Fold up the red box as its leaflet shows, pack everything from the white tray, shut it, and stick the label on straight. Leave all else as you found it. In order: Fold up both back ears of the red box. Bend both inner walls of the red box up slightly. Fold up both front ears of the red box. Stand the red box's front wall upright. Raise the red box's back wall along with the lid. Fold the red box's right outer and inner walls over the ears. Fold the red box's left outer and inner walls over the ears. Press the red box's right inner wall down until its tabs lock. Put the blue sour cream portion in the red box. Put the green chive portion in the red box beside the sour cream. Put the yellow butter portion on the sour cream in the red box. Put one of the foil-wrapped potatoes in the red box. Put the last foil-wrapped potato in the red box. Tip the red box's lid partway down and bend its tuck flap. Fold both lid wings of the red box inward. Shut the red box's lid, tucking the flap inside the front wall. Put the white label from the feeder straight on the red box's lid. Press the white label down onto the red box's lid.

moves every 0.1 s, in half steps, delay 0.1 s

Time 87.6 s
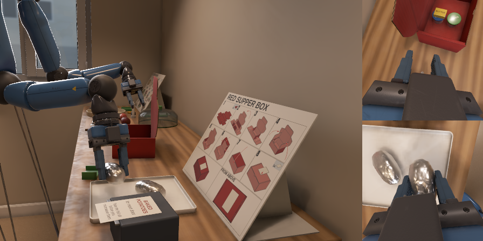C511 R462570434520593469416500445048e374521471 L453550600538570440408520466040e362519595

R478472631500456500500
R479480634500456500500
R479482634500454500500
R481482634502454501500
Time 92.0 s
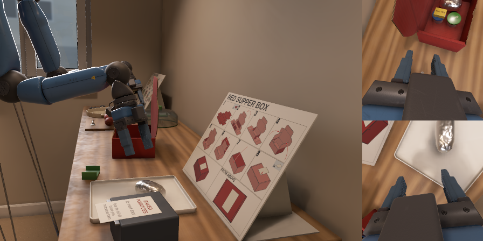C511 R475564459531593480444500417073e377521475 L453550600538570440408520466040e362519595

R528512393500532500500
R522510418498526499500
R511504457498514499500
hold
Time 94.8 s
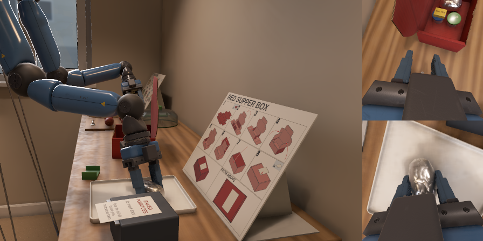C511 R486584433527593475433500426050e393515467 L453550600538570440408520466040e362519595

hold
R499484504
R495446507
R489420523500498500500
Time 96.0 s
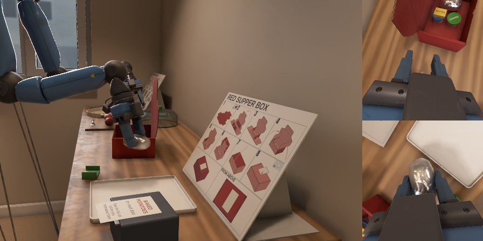C511 R470562478535592483458499409048e373521477 L453550600538570440408520466040e362519595

R464484630502472501500
R469488632502472501500
R477494633502474501500
R486496634500474500500
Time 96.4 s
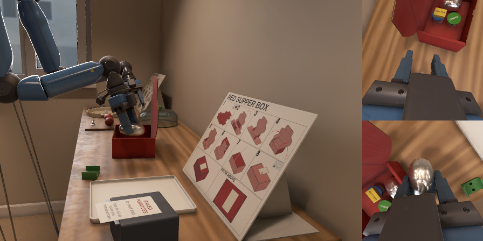C511 R462559507537592491478500403048e369522481 L453550600538570440408520466040e362519595

R487498635499474502500
R487496637502474501500
R485496636502472501500
R486500634502472501500
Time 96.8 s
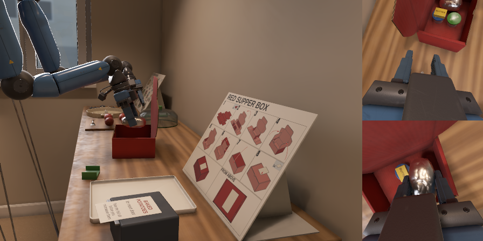C511 R460558537538593498497499400048e374520489 L453550600538570440408520466040e362519595

R486508632502472501500
R487530613502476501500
R492572564
R497600523
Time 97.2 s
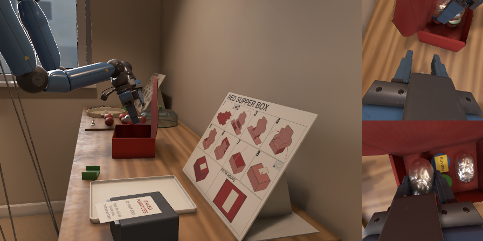C511 R457564562537593505515499401048e380516501 L453550600538570440408520466040e362519595

R499592504
R498566499
R498540499
R498520499
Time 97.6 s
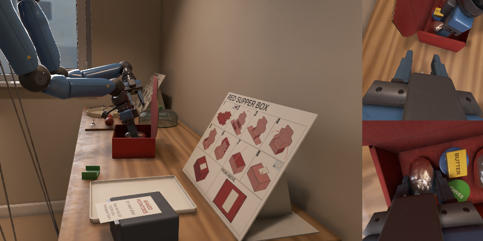C511 R457582563537593505515500401048e381515503 L453550600538570440408520466040e362519595

hold
hold
R500500500
hold
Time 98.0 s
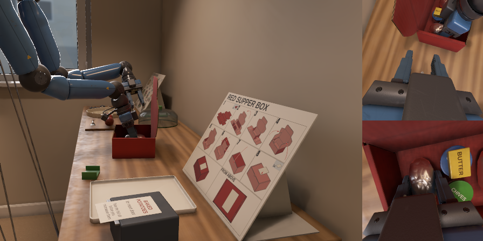C511 R457583564537593506515500401048e381515503 L453550600538570440408520466040e362519595

R500498500
hold
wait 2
R499496502
hold
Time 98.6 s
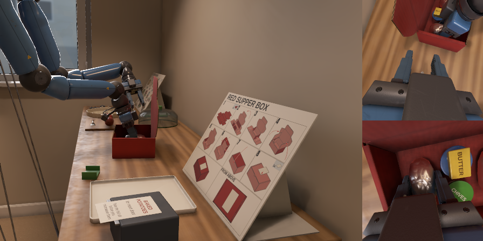C511 R457583564537593506515500401048e381515503 L453550600538570440408520466040e362519595

R500498500
hold
R500500500500500500510 L500498500500502500505
L517484494500506504500
R498496499 L541464488500514511500
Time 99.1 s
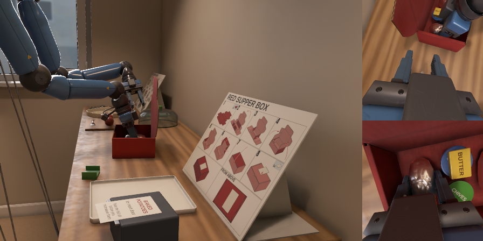C511 R457583564537593506515500401048e381515503 L453550600537570439408520467041e362519595

R494468498 L555454485501518513500
R491432496 L559454482500520515500
R484404496 L552474473499518513500
R477386493498500499460 L543498461501512509500
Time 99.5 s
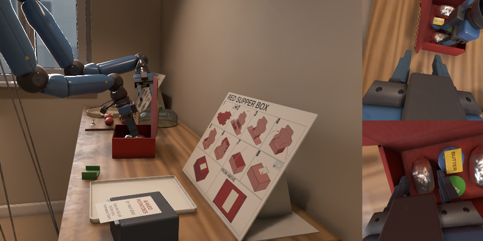C511 R455573563537593506515500401058e380516501 L466540596521573435402510480045e379512601

R459388479500500489460 L528524455500506504500
R441400464503500477460 L514536458500502500460
R430412453503500471460 L495528470501500498460
R427418450503500471460 L478510485501500498460
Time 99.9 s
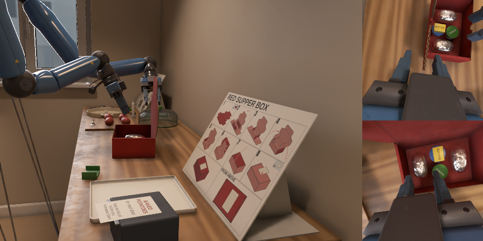C511 R445549558547588507516500401034e372519495 L471546587515574434401507485045e387508599

R432430454504500474500 L480500496
R445444461503500477500
R468466477501500486500 L499500502499500502500
R490488492 L502502501
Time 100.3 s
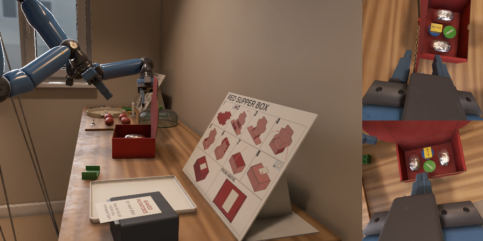C511 R432535548563577510516500401000e359523481 L468547586516574435401507485045e384510598

hold
L502500501500500500469
hold
hold
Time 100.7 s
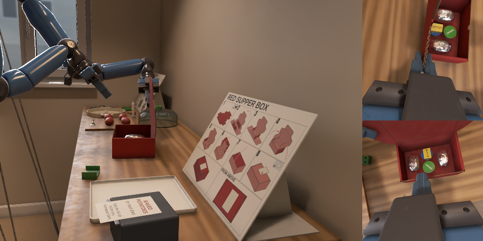C511 R432535548564577510516500401000e358523479 L468547586515574434401507485007e384510598

hold
hold
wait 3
L496496499
hold
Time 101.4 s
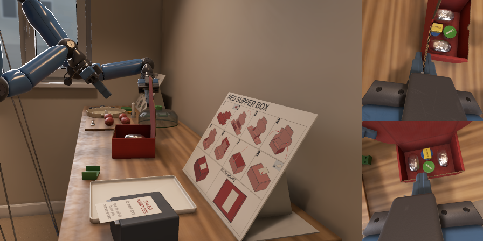C511 R431534548564577510516500401000e358523479 L468547586515574434401507485006e384510598

L498496499
hold
hold
R498496506504500500500 L498498499500500496500
R490478530523500503500 L488500497502500484500
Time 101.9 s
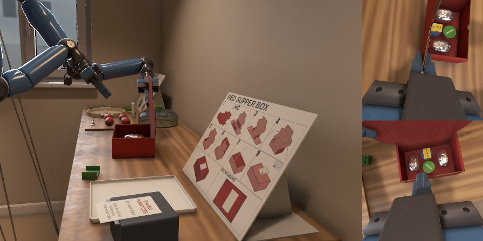C511 R431534548564577510516500401000e358523479 L468547586515574435401507485006e384510598

R482458557542500508500 L477502497505500472500
R484442567548500508500 L472504495505500465500
R500434560543500506500 L472506495506500464500
R539446541525500503500 L474508496506500464500
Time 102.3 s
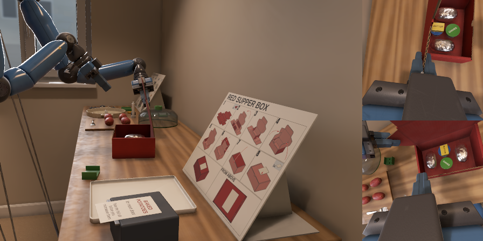C511 R429526559560574530515526405000e359523481 L464547585529572437404525485006e373516595

R575466523508500501500 L476510495506500464500
R587490515 L478514496506500464500
R575510511 L480514496505500465500
R515532500 L484510496503502475500
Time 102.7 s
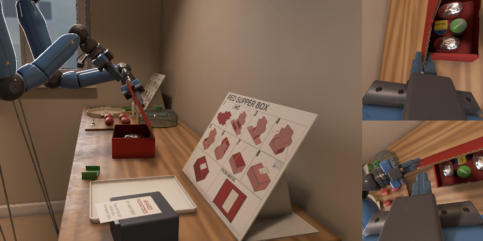C511 R442518566559571538514537408000e367521490 L458549584548564440415551486006e357521589

R456548491 L490504498501502486500
R442558490 L493502497502500490500
R454562492 L494502498502500490500
R469572496 L496502499499500491500
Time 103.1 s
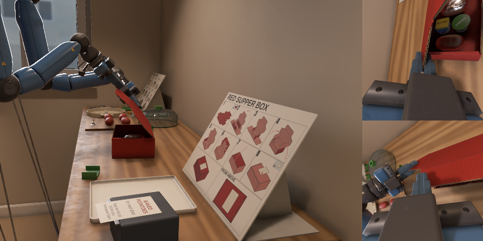C511 R439527565560571538514537408000e363522485 L456551584556558441423563488006e349522586

R484578498 L498502499498500493500
R502574501 L498500499498500495500
R514566501 L499500497497500497500
R519552501 L499500497499500497500
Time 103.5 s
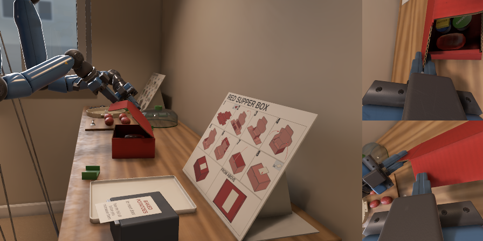C511 R435543564560571538515537408000e358523478 L455552584560555442427568489006e347523585

R519538501 L496500499499500497500
R521526502
R523520503
R516514502
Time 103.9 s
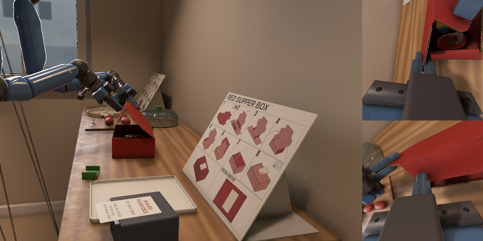C511 R440550565560570538515537408000e358523479 L455553584561554442429570490006e346523585

R506502500
R490488498 L498498499
R473482492499496497536 L498498499497502501500
R449498467495480491500 L500496500499502504500
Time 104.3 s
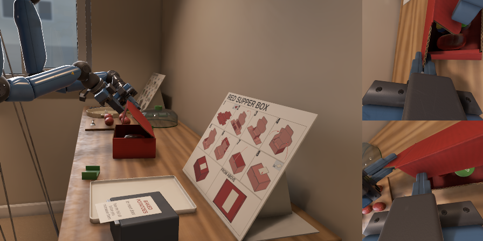C511 R440551565559571538514537408000e359523479 L455552584561554442428569489006e346523585

R436516438489464485500 L500496500499502504500
R457512418488458482500 L503496499499500504500
R487502409488458482500 L503494499498500506500
R506494410488458482500 L504494500497500507500
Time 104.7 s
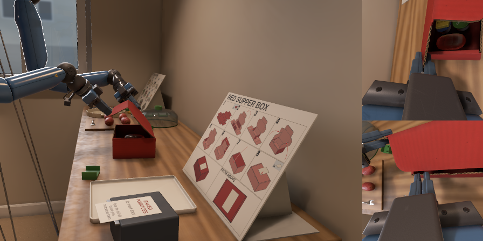C511 R430552553556568547538529412013e347522464 L455552584559556442426566488006e347523586

R517490414490462483500 L508494501497500512500
R523488415490464483500 L512492503498500516500
R526488412488462482500 L512490503497502518500
R528486408488460482500 L512490503497500518500
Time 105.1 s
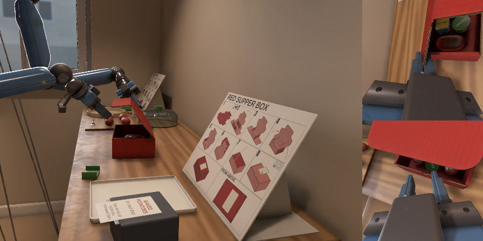C511 R433550533549566557566515426036e333519464 L457550584553561441420558487006e352522587

R530484402488458482500 L514490503496500520500
R532484392487454480500 L516490504496500520500
R545482397485448477500 L516490502496500522500
R570478422482444476500 L516492502496500522500
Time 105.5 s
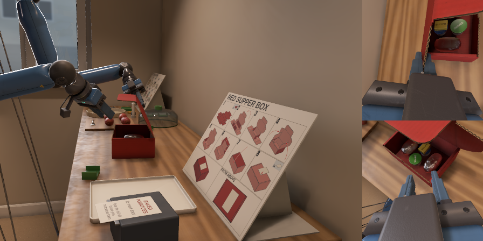C511 R439546511539564566587498451036e338521476 L460549585542567439411544486006e361520591

R593476455481442477500 L516492502497500518500
R607476491482446480500 L508494501498500510500
R606474516484454481500 L502496501
R590476523488462482500
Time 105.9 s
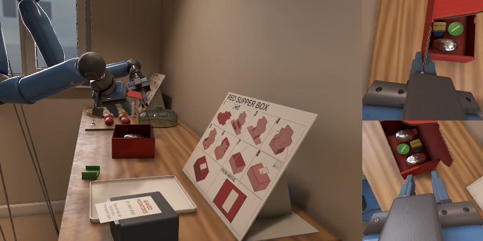C511 R459541500521567571597478493036e370522473 L463547585533571438406531486006e369517593

R564480517492472488500 L497498501
R529490507496488494500
hold
hold
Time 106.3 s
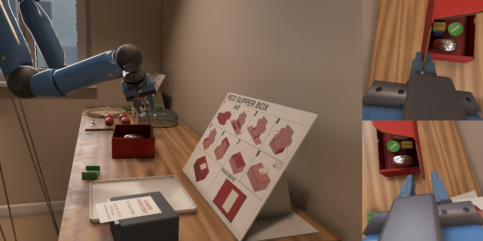C511 R473538504512570570594469515036e389517471 L463548585533571437406531486006e369517593

R498498499
R502508507
R504528527
R505542541500500500464
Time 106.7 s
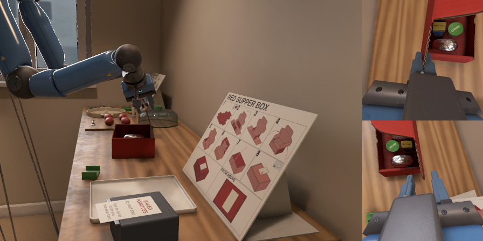C511 R473538504513570570594469514036e389517472 L463547585533571438406531486006e369517593

R505542541
R503530529
R501514513
hold
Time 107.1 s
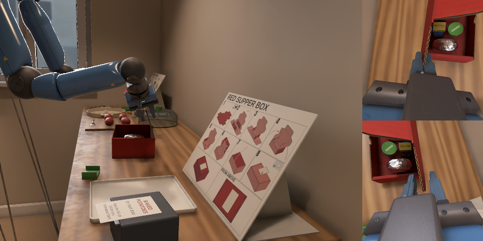C511 R475547513512570570594469515022e388517474 L463548585533571437406531486006e369517593

R498500499
R496500500502508501500 L496498499496492499500
R491502501508528501500 L491502496490472498500
R485504500514548501500 L483504493484452498500
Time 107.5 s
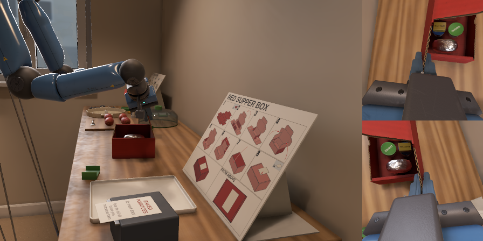C511 R474548513514570570594469512006e387517474 L463548585535570438406531483006e368518593

R478506502518562503500 L478504489480440496500
R474506505521568502500 L478504485478432496500
R476506507523572503500 L480504481477428497500
R480506512522570504500 L484504481477430497500
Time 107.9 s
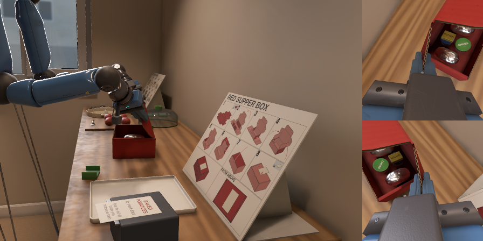C511 R471549513543561567590472467006e366522475 L459549583561561450424528441006e349522585

R483504515518564503500 L490504481480436496500
R486504514516558502500 L492504482482442497500
R490504513514550501500 L494504483484450498500
R492504514514544501500 L498502484486456499500
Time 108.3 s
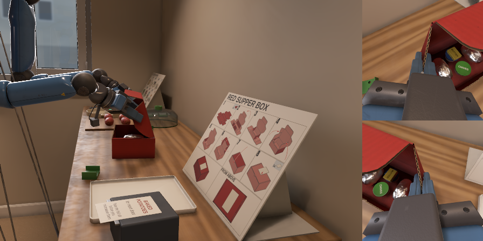C511 R467550516571553546562484423006e347523474 L456550580582553477463517408006e329522580

R492504514513540501500 L498502484486458499500
R495504513513538501500 L499502487487460499500
R495504513513538501500 L500502485488462497500
R494504515513538499500 L500502485487462495500
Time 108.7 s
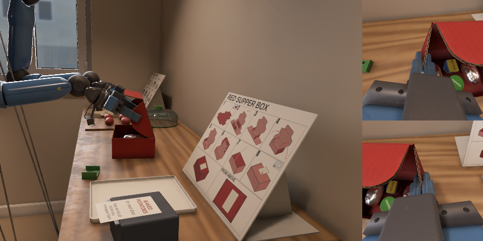C511 R465550518582550527534493406006e344522470 L455550576587550500496507400006e325522583

R492508510511532494500 L496506488489468489500
R489512506510524485500 L493510491494478483500
R487516501509514478500 L487514495499488476500
R484518498507504472500 L484516498500494472500
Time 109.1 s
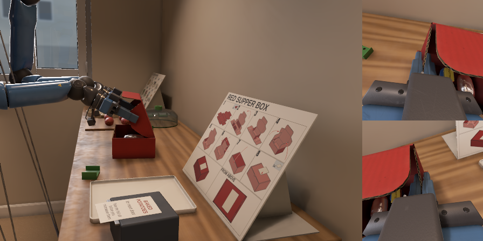C511 R463551521590542510510502401006e345522468 L455552574589542518520499402006e326522586

R484522498505500470500 L483520500503498471500
R484524498505502470500 L484522498503500471500
R486522497505500472500 L486520497503502471500
R490518498501496477500 L489516500504504478500
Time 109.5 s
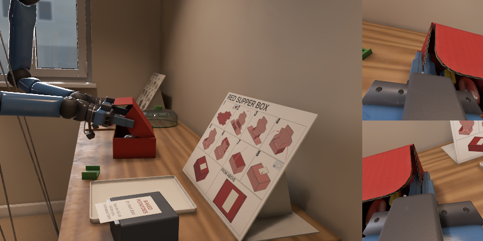C511 R460556520597520510509504400006e344522466 L451556573596520520521497402006e323521588

R494514498498496482500 L494512500506506485500
R496508499497498490500 L496506500503504493500
hold
hold
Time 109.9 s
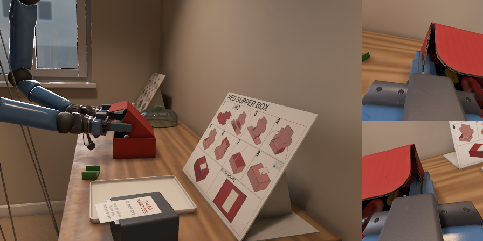C511 R458558520599506513513503401006e344522466 L450559573598506518518498402006e324521588

R500502500500500500510
hold
hold
hold
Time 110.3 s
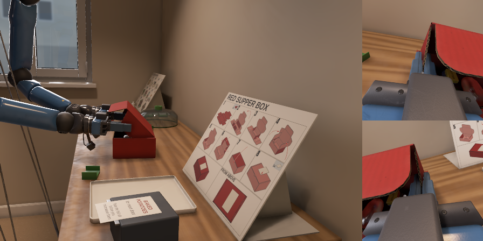C511 R458558520599507513513503401006e344522466 L450559573598507518518498402006e324521588

hold
hold
R500498500
R484498498496498505500
R458496492493496512506
